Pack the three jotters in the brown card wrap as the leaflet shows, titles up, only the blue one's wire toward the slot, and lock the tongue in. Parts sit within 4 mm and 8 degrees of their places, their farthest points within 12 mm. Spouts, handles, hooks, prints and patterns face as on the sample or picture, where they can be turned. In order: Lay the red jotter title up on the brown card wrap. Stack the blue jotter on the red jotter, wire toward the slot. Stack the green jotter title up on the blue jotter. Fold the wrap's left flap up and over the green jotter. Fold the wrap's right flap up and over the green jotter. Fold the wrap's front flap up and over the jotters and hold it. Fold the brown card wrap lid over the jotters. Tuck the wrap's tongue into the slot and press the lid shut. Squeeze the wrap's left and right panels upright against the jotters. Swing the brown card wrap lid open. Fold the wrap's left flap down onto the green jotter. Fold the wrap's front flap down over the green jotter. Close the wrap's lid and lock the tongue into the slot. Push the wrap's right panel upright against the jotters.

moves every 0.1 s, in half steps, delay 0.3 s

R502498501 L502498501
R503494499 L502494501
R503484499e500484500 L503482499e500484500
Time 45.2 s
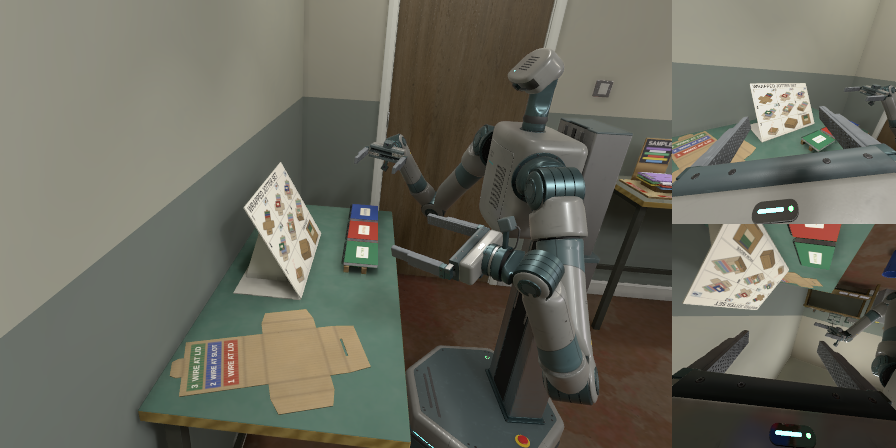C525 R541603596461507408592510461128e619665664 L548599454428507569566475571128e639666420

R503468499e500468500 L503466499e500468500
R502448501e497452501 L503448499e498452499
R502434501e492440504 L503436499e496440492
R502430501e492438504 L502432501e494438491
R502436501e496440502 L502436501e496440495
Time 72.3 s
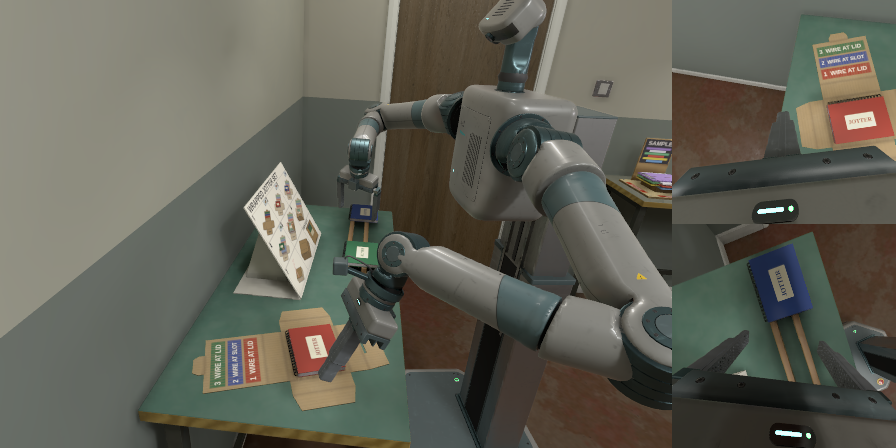C525 R530649604505594533589511456128e556569662 L503640388456589490477500597000e601582343

R523502591511464484500
R513500555
hold
hold
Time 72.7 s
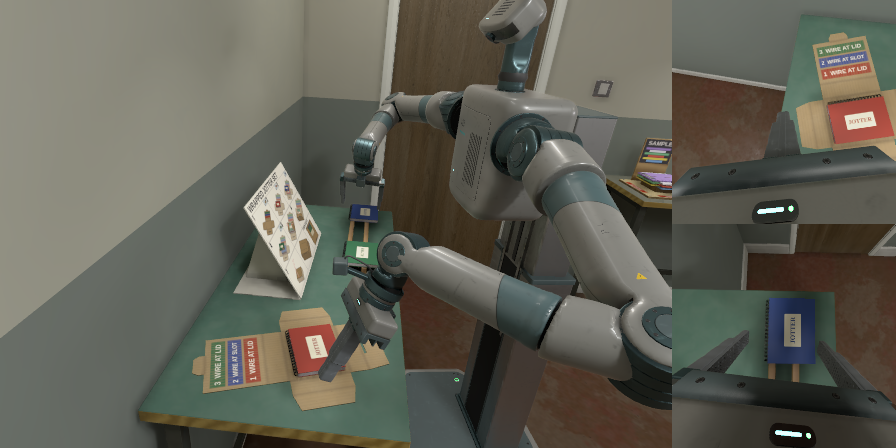C525 R535650625504590543599503484128e571562668 L503640388456589490477500597000e601582343

hold
R503498499
hold
hold
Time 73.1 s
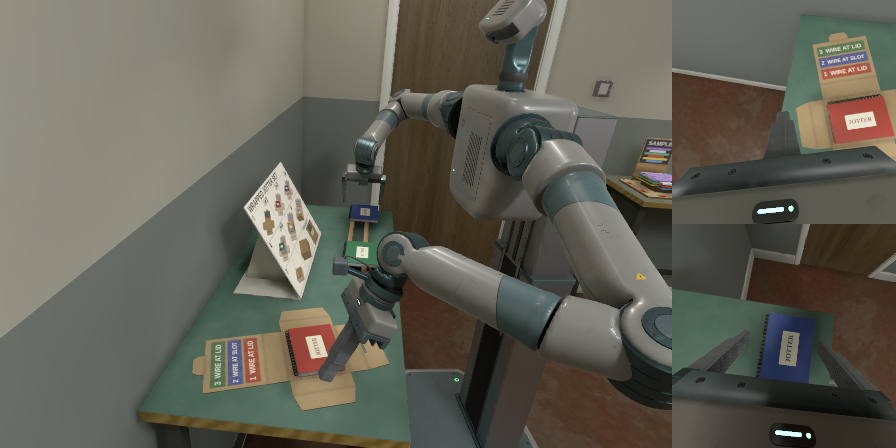C525 R536650630505589545600500491128e573561669 L503641388456589490477500597000e601582343

hold
R501500498
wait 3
R507512497502500501500
R513526495
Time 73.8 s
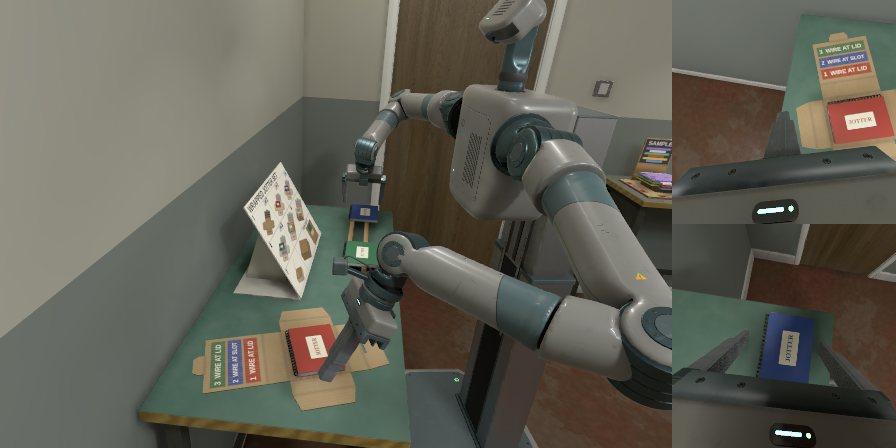C525 R536651630505589545600500491128e573561669 L503640388456589490477500597000e601582343

R516542494
R513548495
R509548497
R507542497
R503528499
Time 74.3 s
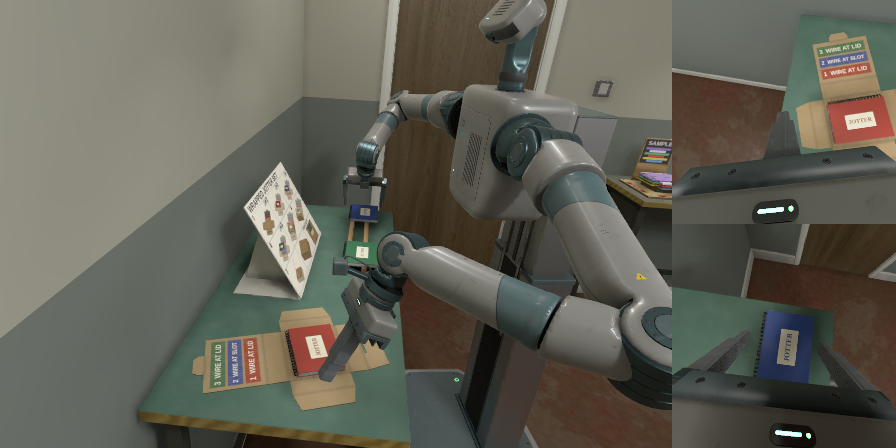C525 R537655629504589545600500491128e571564668 L503640388456589490477500597000e601582343

R503514499
hold
hold
hold
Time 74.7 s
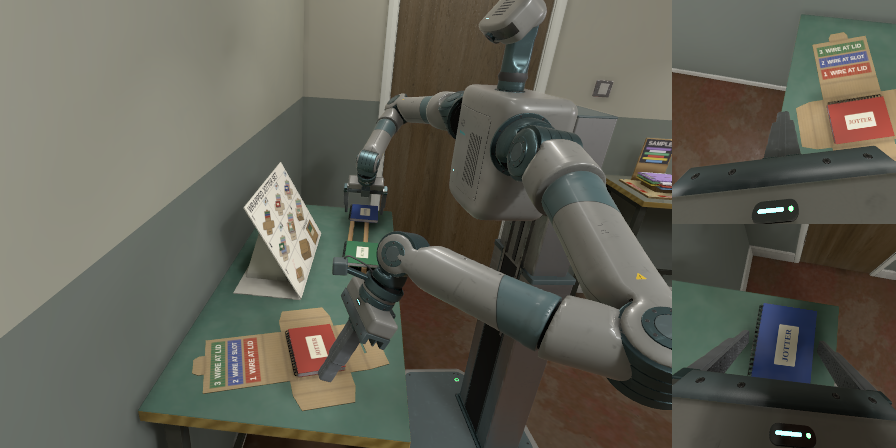C525 R538661629504589545600500491128e570566667 L503640388456589490477500597000e601582343

R503498499500500500460
R502498501500500500460
R502498501500500500460
R502498501500500500490
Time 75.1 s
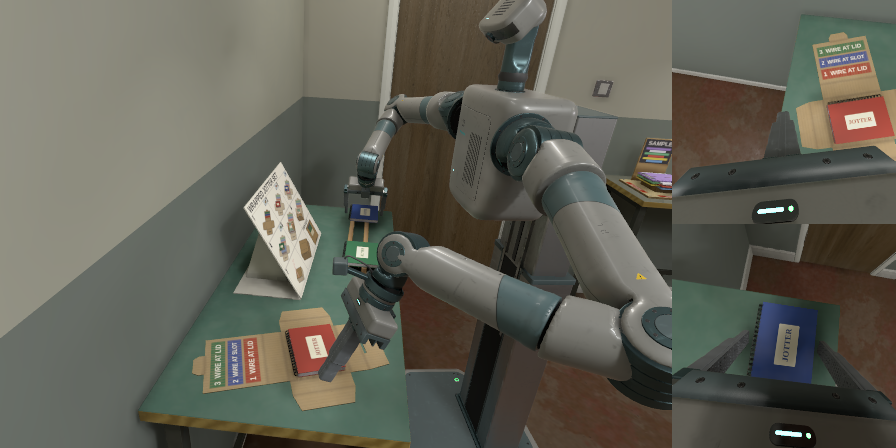C525 R538662629504589545600500491117e570566667 L503640388456589490477500597000e601582343

R500498500500500500490
R501498498500500500490
hold
hold
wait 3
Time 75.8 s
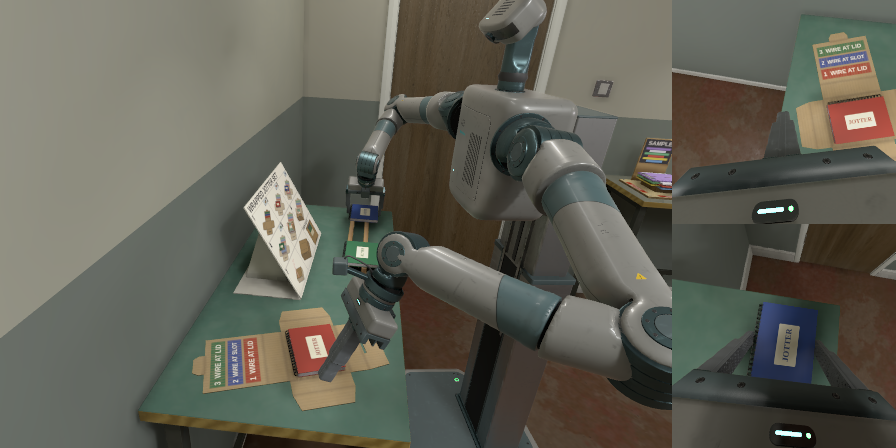C525 R538662629504589545600500491112e570566667 L503640388456589490477500597000e601582343

R502474497500502500500
R499454487500506500500
R493444457500518500500
R487454423500532500500
R480472394500542500500e386544451
R477486382502548501500e372550439
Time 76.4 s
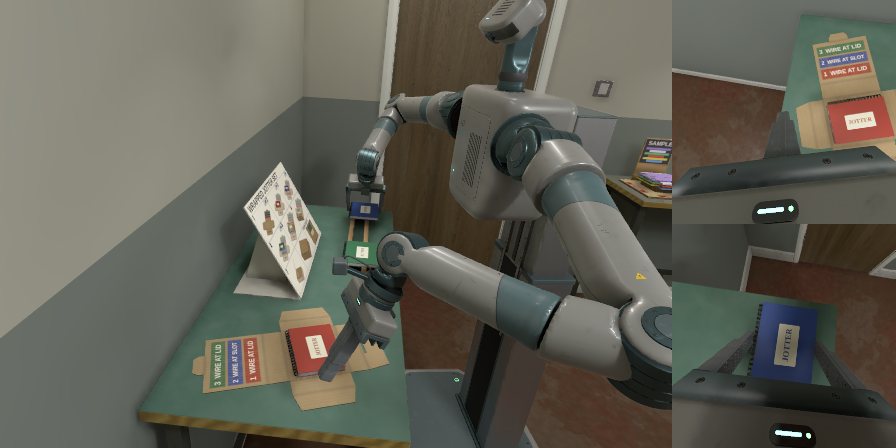C525 R538657627506589545599500487112e569565667 L503640388456589490477500597000e601582343

R477494378502550501500e373550430
R480496377500552500500e378538423
R481498375500552500500e382524421
R480498374500552500500e384508418
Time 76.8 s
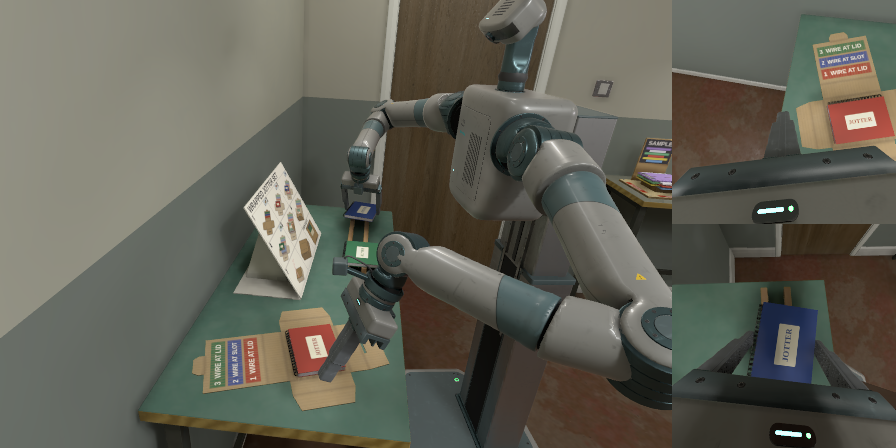C525 R534653610516589543593501463112e551573659 L503641388456589490477500597000e600582343

R480498374500552500500e394504417
R479498376499552502500
R480498377499552502500
R481498375499550502500
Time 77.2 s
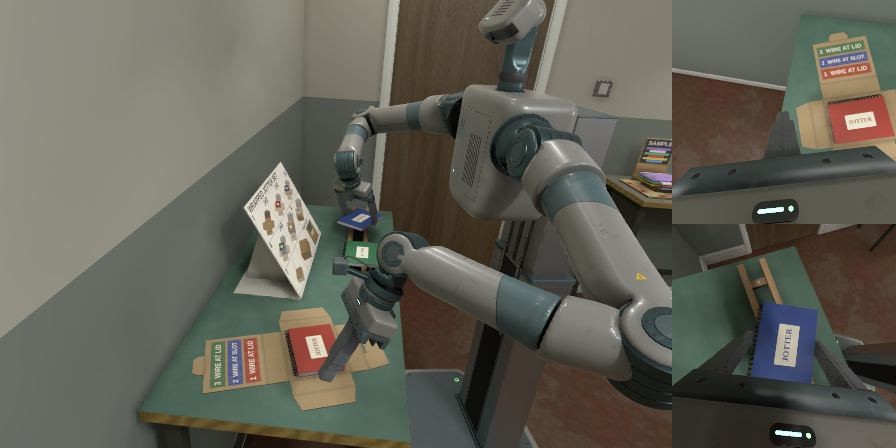C525 R531653589528589536579501438112e532576646 L503640388456589490477500597000e601582343

R481498375498550499500
R480498374498550499500
R479500376497552501500
R480500374499552502500e455522428
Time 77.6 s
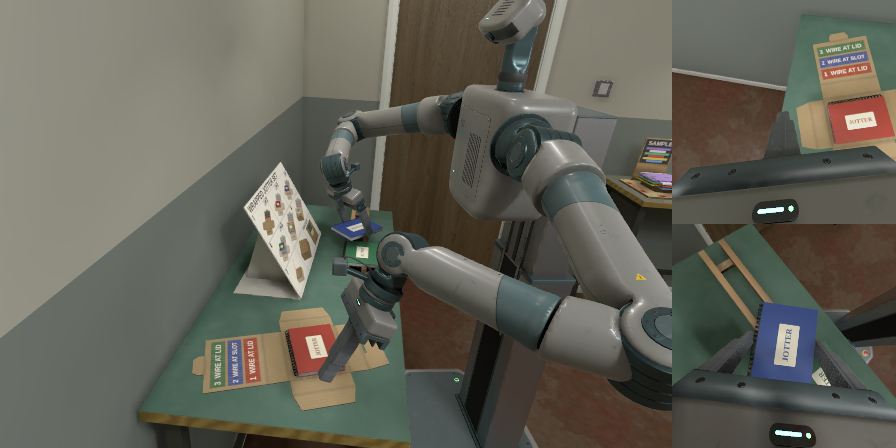C525 R528653569537589527558501419112e521580633 L503641388456589490477500597000e601581343

R480498377499552502500e460520431
R480498377499552502500e461516430
R480498377499552502500
R479498376499550502500
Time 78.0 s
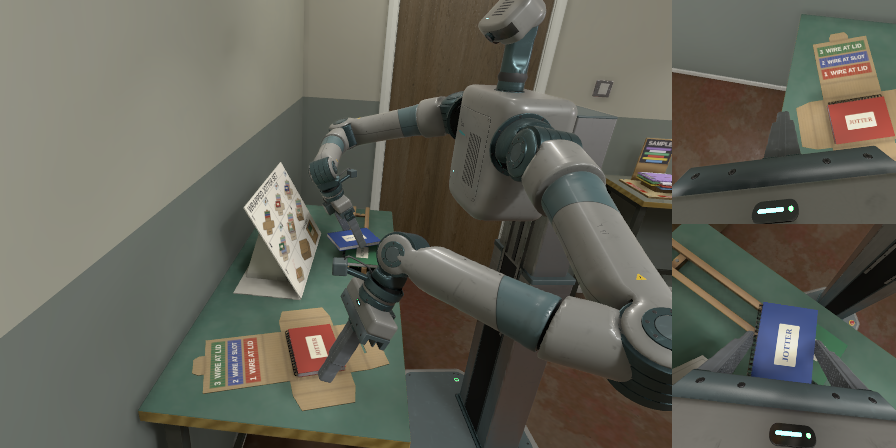C525 R524653549543589515533501406112e514584621 L503641388456589490477500597000e601581343

R479498376499550502500
R479500376497550501500
R477500378497552501500
R477498378497552501500e486532432
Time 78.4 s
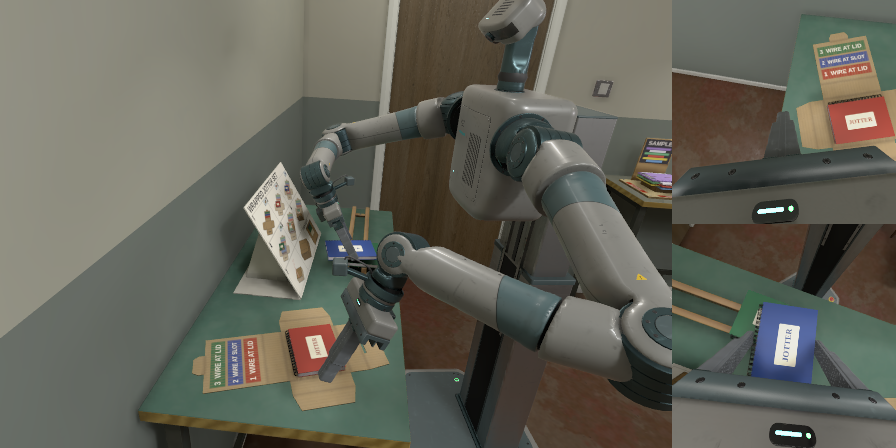C525 R521653529545589503505501400112e509587610 L503641388456589490477500597000e601581343

R477498378500552500500e487534430
R476498376500552500500
R475502378500552500500
R473502377499552502500
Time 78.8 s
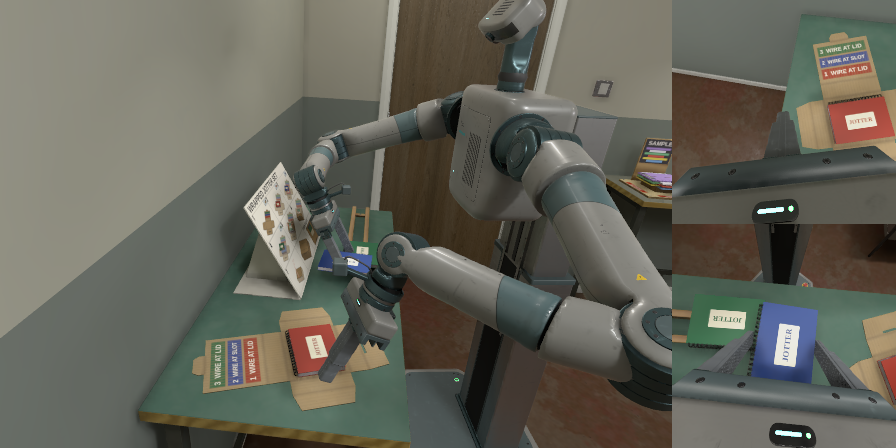C525 R517653509544589490477500403112e506591599 L503641388456589490477500597000e601581343

R473504377499552502500
R473504377499552502500
R470504378499552502500
R470506378499550502500
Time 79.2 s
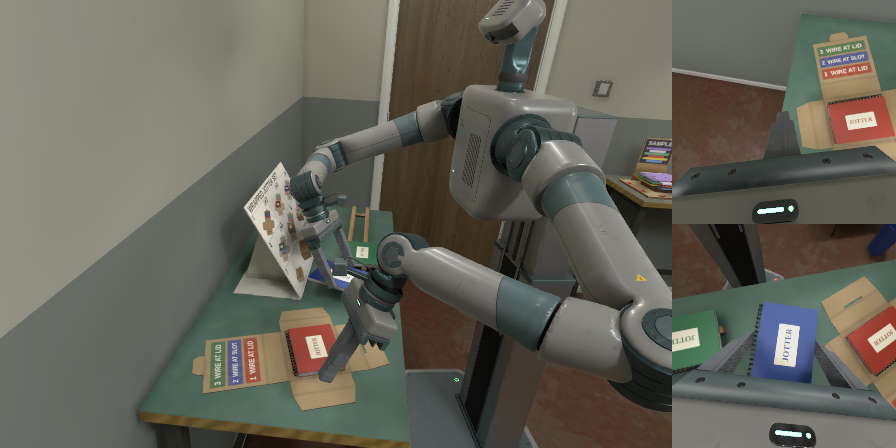C525 R513654489540589478450501413112e504595587 L503641387456589490477500597000e601581343

R469506379499550502500
R469508379499552502500
R466508380498552503500
R466510380498552503500
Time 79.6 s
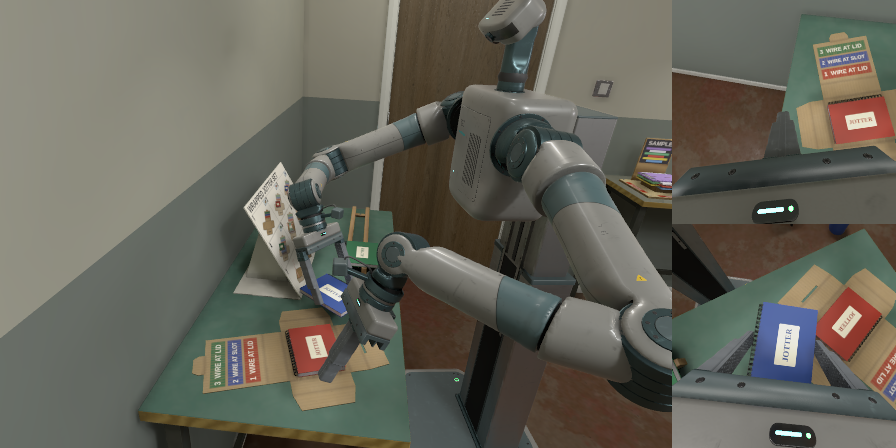C525 R508655469532589468428501431112e503598574 L503641387456589490477500597000e601582343

R465510379499552502500
R464510383499550502500
R468508398499544502500
R472506420499534502500
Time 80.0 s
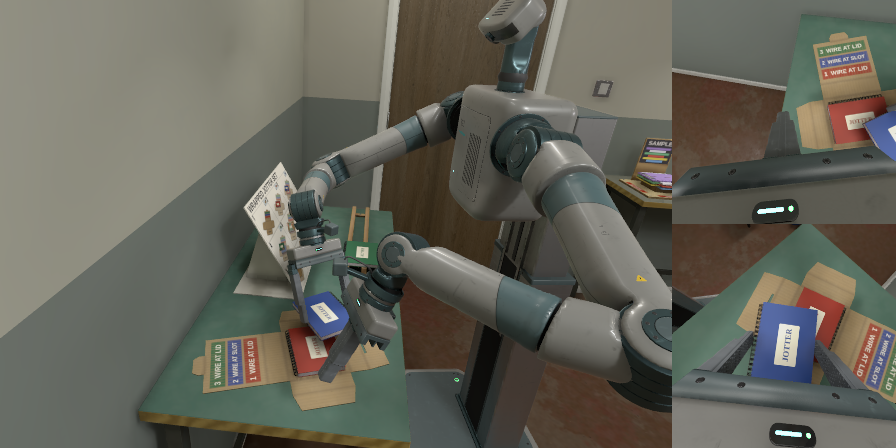C525 R503657449521589460411500454112e504600560 L503641388456589490477500597000e601582343

R482502451499522502500
hold
hold
hold
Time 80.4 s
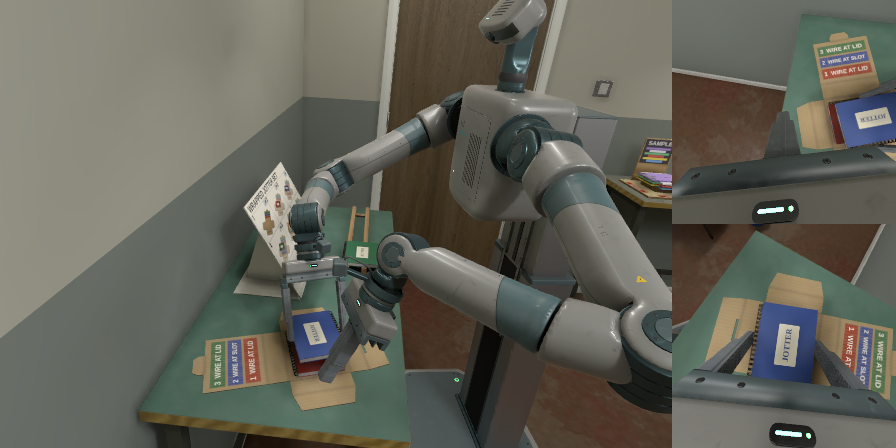C525 R498659435512589457403500474112e506601548 L503641387456589490477500597000e601582343

hold
hold
hold
hold
R501498506
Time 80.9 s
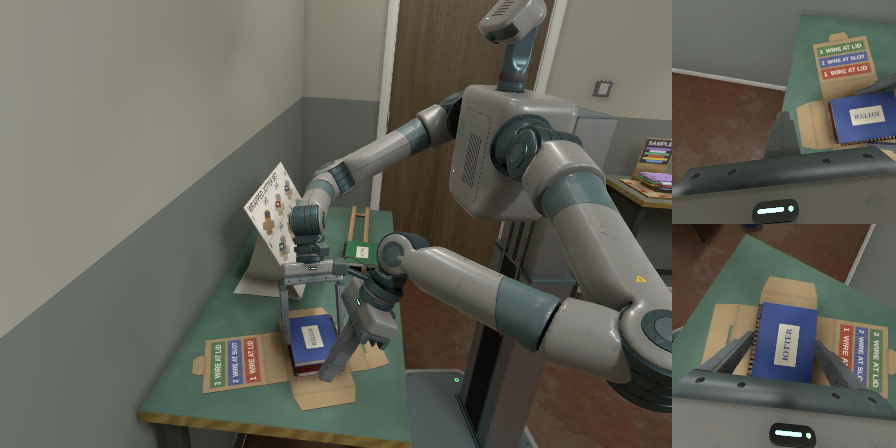C525 R498659434511589456403500476112e506601547 L503641387456589490477500597000e601582343

hold
hold
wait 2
R502508501
R502518501498500499500
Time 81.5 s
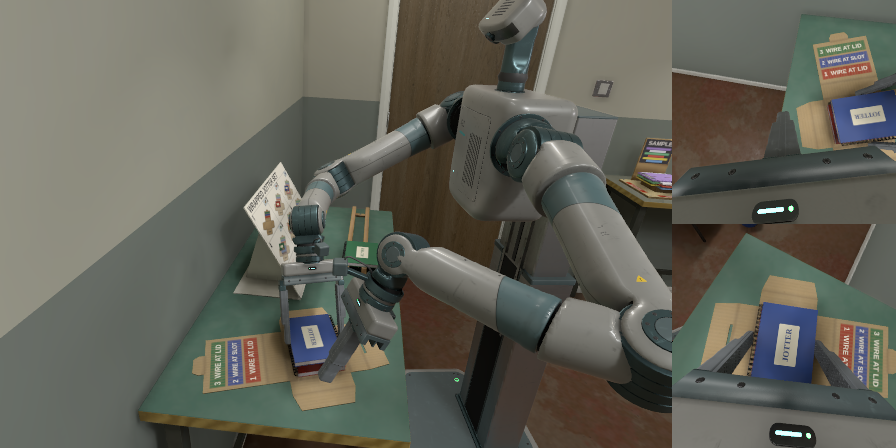C525 R498659434511589456403500476112e506601548 L503641388456589490477500597000e601582343

R502524501
R501524503
hold
hold
hold
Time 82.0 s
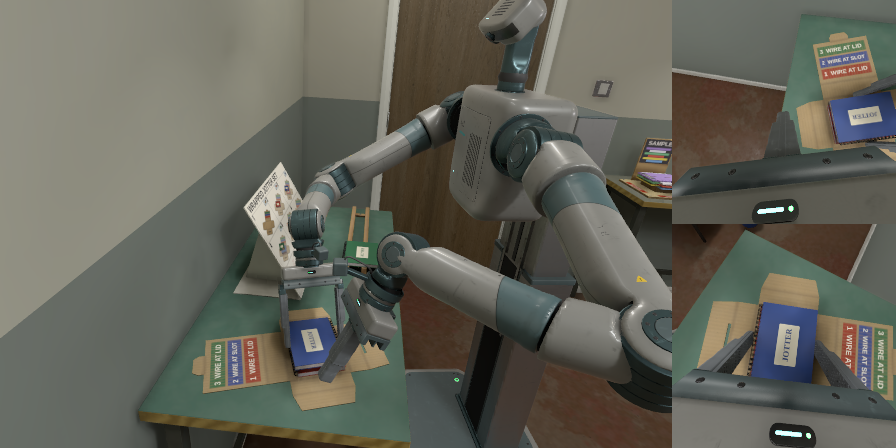C525 R497662434511589456403500476112e507603548 L503641387456589490477500597000e601582343

hold
R502498501500502500516
hold
hold
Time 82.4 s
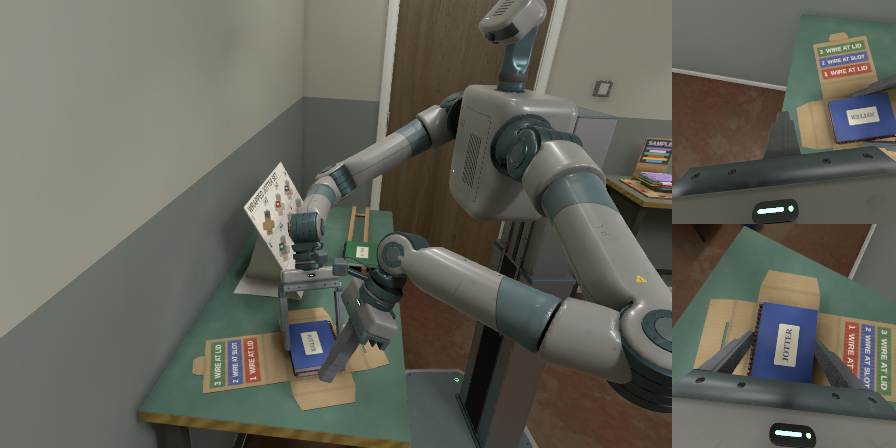C525 R497663434511589456403500476112e508604548 L503641388456589490477500597000e601582343

hold
R503494502
R503476502
R507454507
R524436529
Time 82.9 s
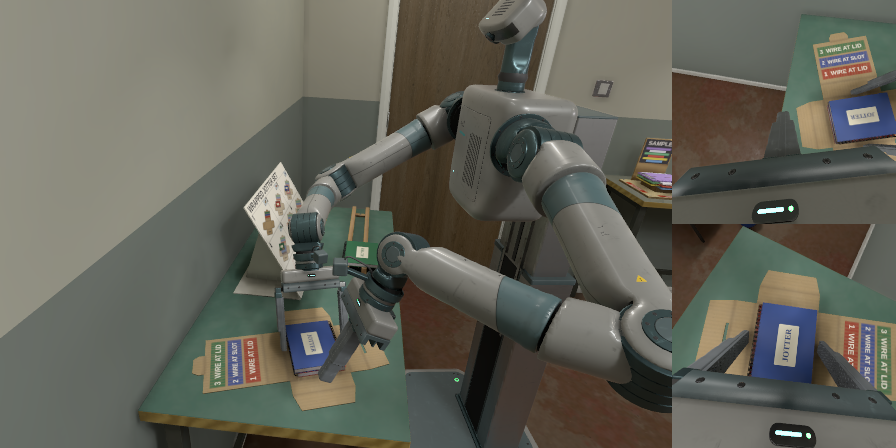C525 R497663434511589456403500477128e508604548 L503641388456589490477500597000e601582343

R543432551
R550442561
R545456555
R530474538500498500500
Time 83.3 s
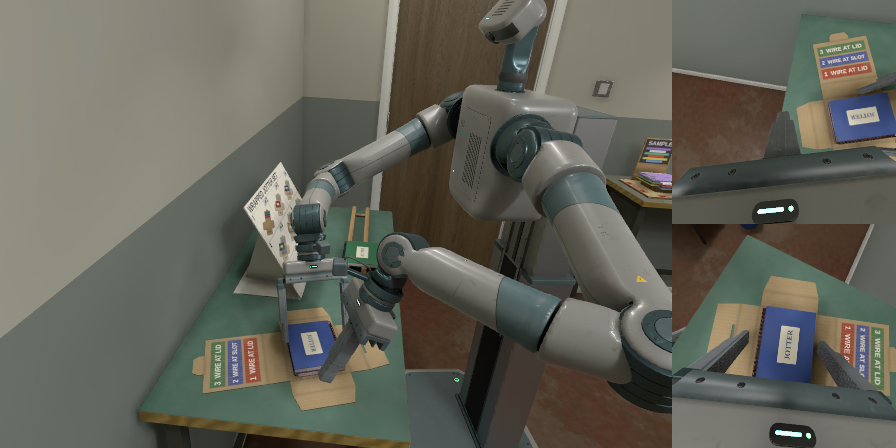C525 R499657436511589456403500477128e506602549 L503641387456589490477500597000e601582343

hold
hold
hold
hold
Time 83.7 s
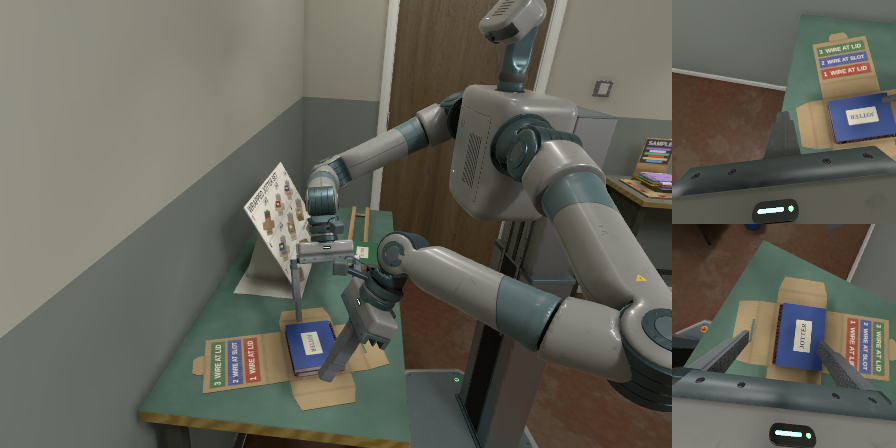C525 R506650444511589455403500476128e504601559 L503641388456589490477500597000e601582343

R502498504
hold
R507498505498498499500
R511496505497496498500e497494505
R517496507495492497500e495492511
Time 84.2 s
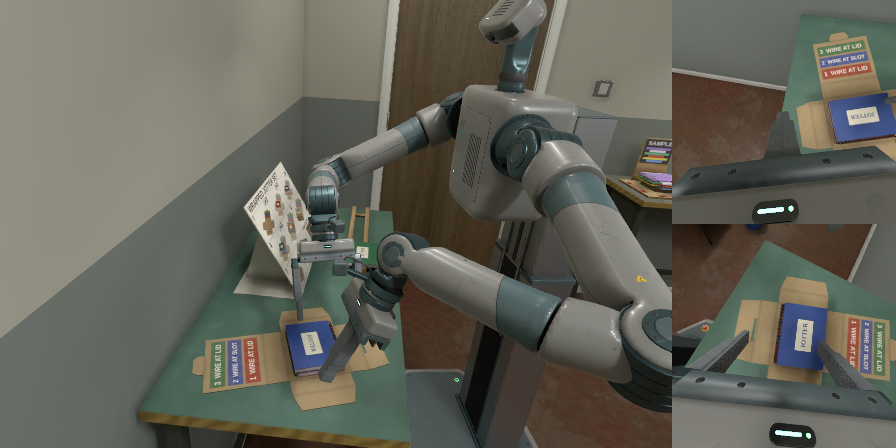C525 R506650444511589456403500476128e504600559 L503641388456589490477500597000e601582343

R522494510493488495500e494488515
R530492513492484494500e494490523
R536490518488480492500e494488527
R544488521487476491500e493486534
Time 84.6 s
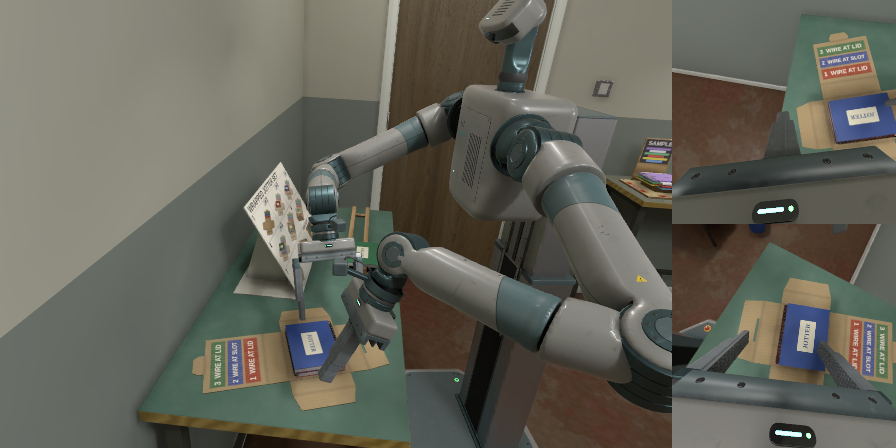C525 R508650445514588454404501473128e504600561 L503641388456589490477500597000e601582343

R549484524484474489500e493484539
R554478527482472488500e493482546
R559472531479472485500e492480550
R558466535474472485500e493478556
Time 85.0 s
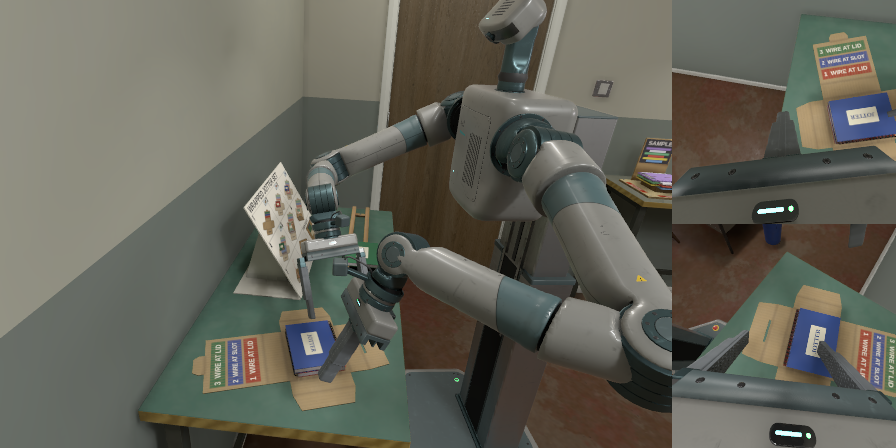C525 R514648448524584451408503461128e503597566 L503641388456589490477500597000e601581343

R560460536471474482500e496476563
R558454540466476482500e497474568
R555446540465480481500e499470572
R547440542464486482500e501468573
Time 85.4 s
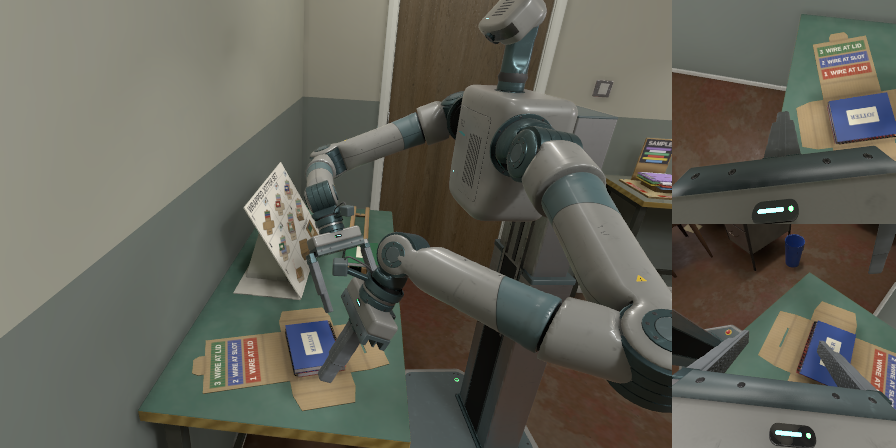C525 R523644453538575445415504447128e501594575 L503641388456589490477500597000e601582343

R539432542461492483500e504466578
R528428541460498484500e508466581
R516426540460504484500e511466583
R502426540460510487500e514464585
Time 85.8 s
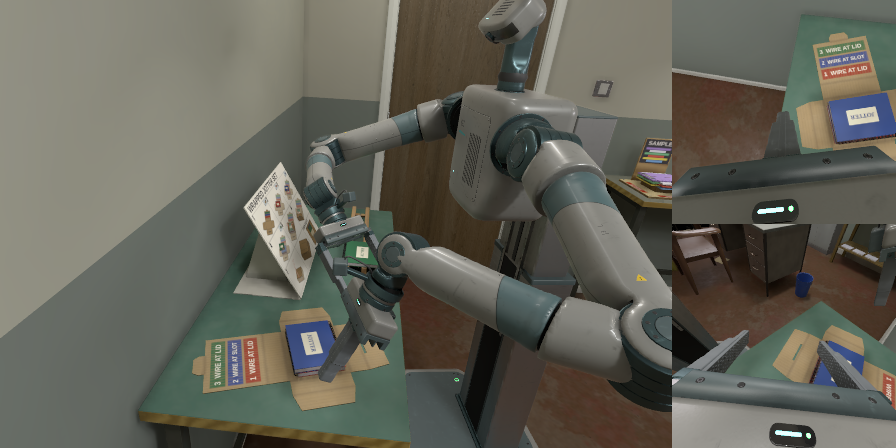C525 R530635459550559436421501439128e501588587 L503641388456589490477500597000e601581343

R487428540462518488500e519464586
R472434541464526492500e522460588
R457442545469532496500e528462590
R443452551475538497500e533462590
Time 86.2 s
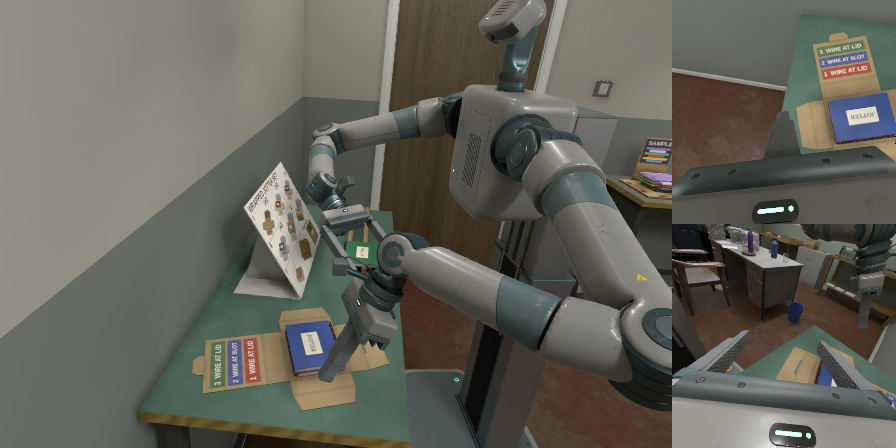C525 R531623465551539423418494443128e503582601 L503641388456589490477500597000e601581343

R433466556483544500500e536462588
R425480563491548503500e540464586
R421496572498550506500e544464584
R421512584505550506500e547462583
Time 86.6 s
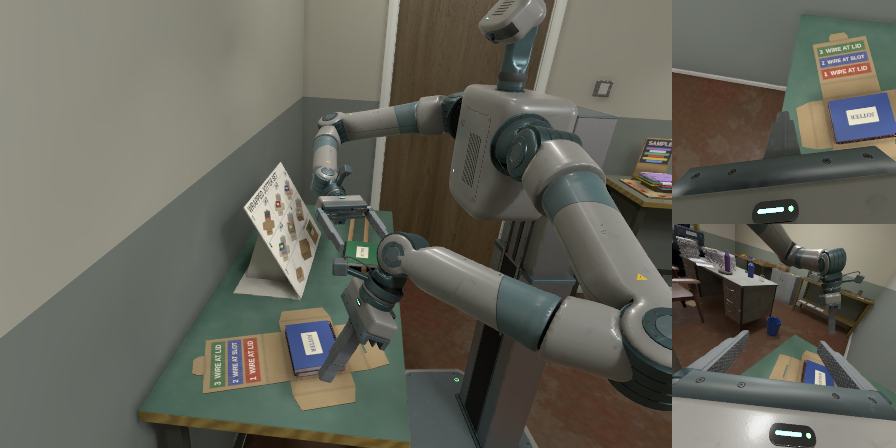C525 R523615473535526410409488461128e507575615 L503641388456589490477500597000e601581343

R425526594513548506500e550464578
R433542604520546506500e553464578
R443552611528542505500e553464571
R458560617532540503500e556468567
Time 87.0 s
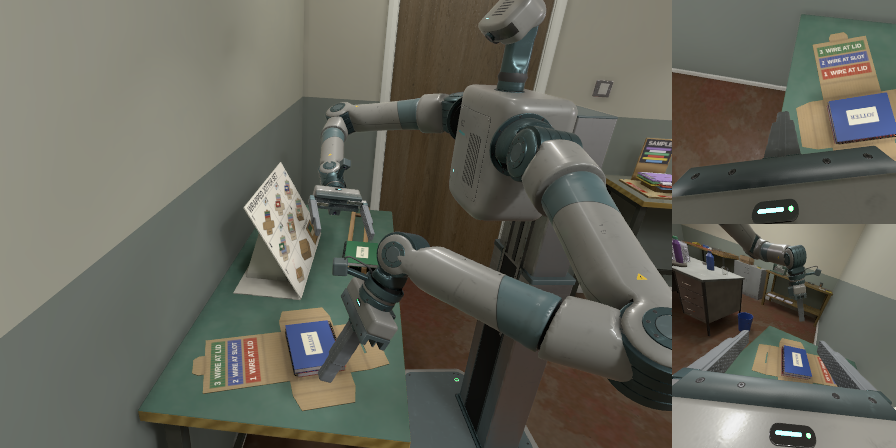C525 R510616485508527404402486488128e514569629 L503641388456589490477500597000e601581343

R474570626539534500500e556466563
R491578632543530498500e559468562
R511574629542522495500e556470556
R527572623540518491500e551472545
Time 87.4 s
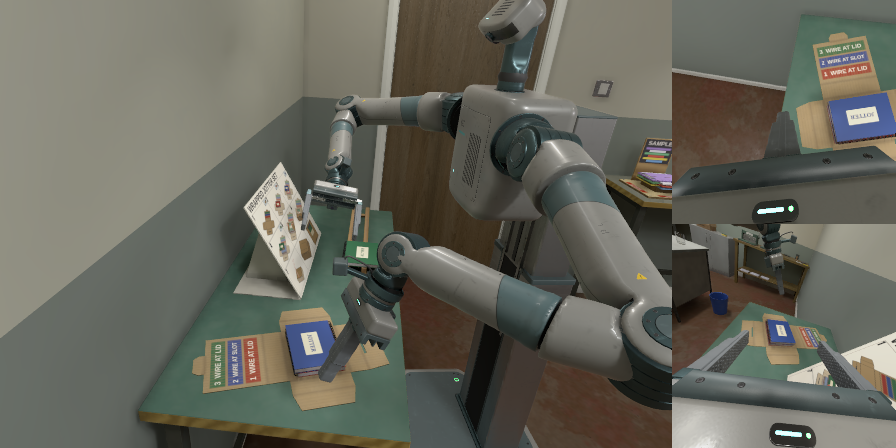C525 R502625502486542410402484508128e523564640 L503641388456589490477500597000e601581343

R540568618540512488500e551474542
R552560608539508486500e548476540
R560554600536504483500e544478535
R567546590531500483500e543484532
